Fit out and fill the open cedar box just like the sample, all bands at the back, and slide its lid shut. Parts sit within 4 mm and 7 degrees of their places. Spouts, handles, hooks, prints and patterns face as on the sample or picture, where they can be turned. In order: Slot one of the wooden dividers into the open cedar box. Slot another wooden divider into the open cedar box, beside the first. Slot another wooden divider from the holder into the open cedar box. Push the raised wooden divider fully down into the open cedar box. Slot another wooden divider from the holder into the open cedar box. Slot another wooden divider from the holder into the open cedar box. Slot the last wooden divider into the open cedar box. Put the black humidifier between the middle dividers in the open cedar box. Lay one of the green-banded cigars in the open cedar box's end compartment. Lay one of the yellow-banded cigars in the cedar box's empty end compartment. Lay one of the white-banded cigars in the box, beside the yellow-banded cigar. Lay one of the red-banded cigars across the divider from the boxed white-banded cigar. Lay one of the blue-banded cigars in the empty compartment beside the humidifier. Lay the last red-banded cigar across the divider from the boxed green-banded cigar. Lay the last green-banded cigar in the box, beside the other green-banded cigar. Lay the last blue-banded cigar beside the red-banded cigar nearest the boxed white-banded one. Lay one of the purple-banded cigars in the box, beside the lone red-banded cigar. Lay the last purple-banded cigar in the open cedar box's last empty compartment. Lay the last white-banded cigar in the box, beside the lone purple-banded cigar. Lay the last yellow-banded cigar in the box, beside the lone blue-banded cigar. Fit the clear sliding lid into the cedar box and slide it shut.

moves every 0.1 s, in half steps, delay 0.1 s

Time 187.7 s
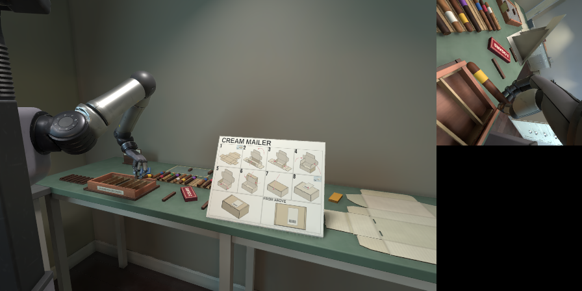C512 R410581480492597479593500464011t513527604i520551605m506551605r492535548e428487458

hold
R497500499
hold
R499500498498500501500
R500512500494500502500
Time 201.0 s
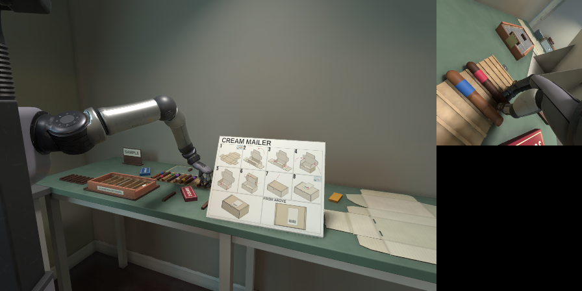C512 R482597502500600500594500465012t513527605i520551606m506551606r492534555e448507451

Rt501508497i499496498m499496497r500500497
hold
Rm500496499
Rr500500498
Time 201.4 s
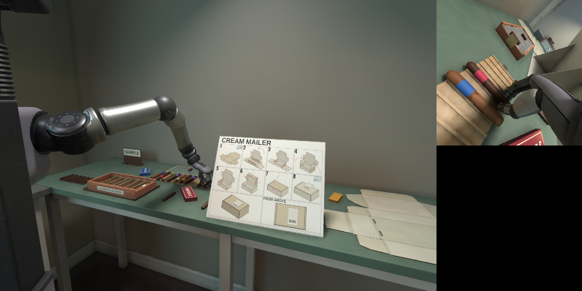C512 R482598502500600500594500465011t513527604i520551605m505551605r492534553e448507451

R497498499
R497486499
R497468499r500500498
R497438499
R497408497
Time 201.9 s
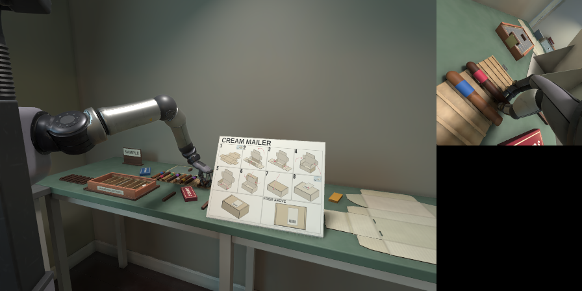C512 R482595502500600500594500465011t513527604i520551605m505551606r492534550e449505449

R474402493r500501499
R439420485496500501500
R402450477493500503500
R381476472490500502500
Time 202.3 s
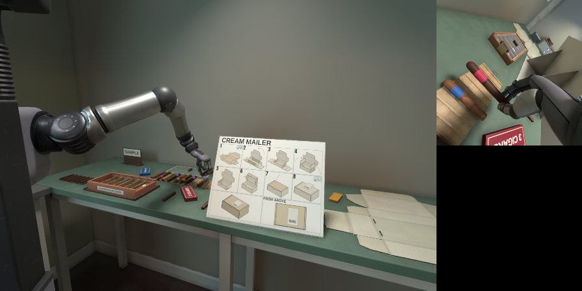C512 R478582501499600500594501465011t513527604i520551605m505551606r492535549e449498445

R369490470488500502500r500501499
R367496469489502504500
R366498467489502504500
R365498470489500504500
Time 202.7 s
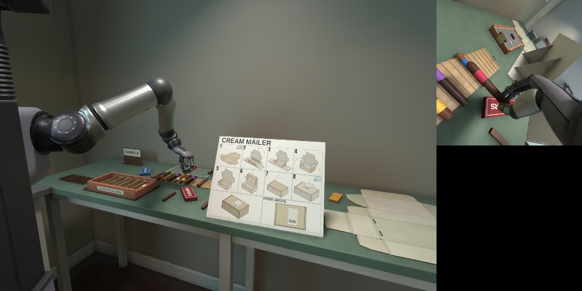C512 R457579496498600494594500465011t513527604i520551605m505551606r492535548e446492446

R365500470489500504500
R365500470489500504500
R366500467489502506500
R366498467489502506500
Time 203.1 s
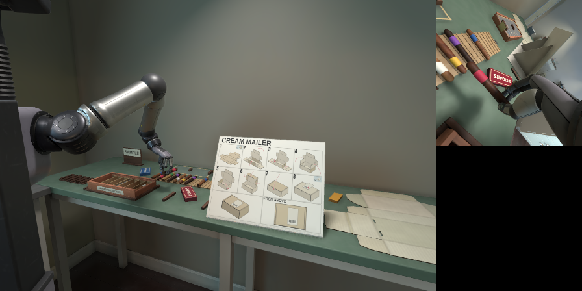C512 R435579491496599488594499465011t513527604i520551605m505551606r492536548e439489451

R368500468491500505500
R372504471491500504500
R388510474493500503500
R411512480493500503500
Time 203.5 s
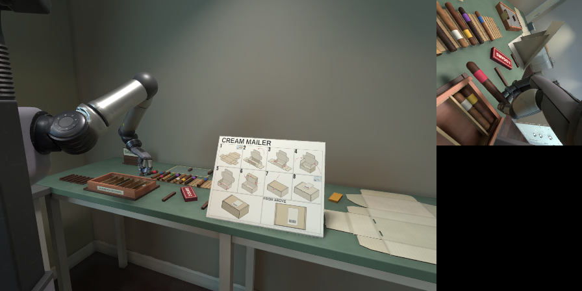C512 R413579486494598483594500465011t513527604i520551605m505551606r492536548e429488458

R441512486
hold
hold
hold
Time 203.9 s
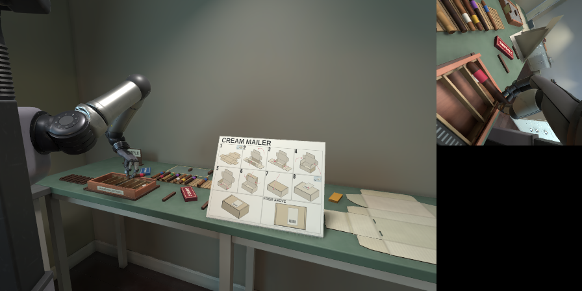C512 R401581483493598479594499465011t513527604i520551605m505551606r492536548e422489463

hold
R498512501497502503500
R498526501493502503500
R498536501493502503500
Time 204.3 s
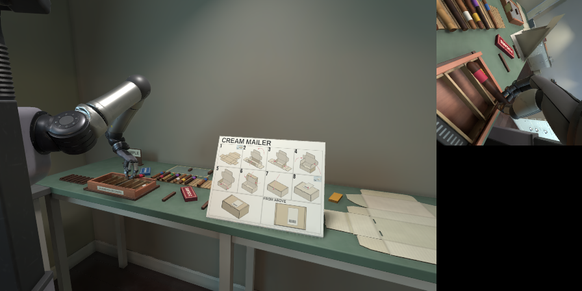C512 R400583483491597478593500464011t513527604i520551605m505551606r492536548e422490464

R498540501
R497538499
R497534499t501505499i499497499m500497498
R499524498t500502500i500499500m500499500
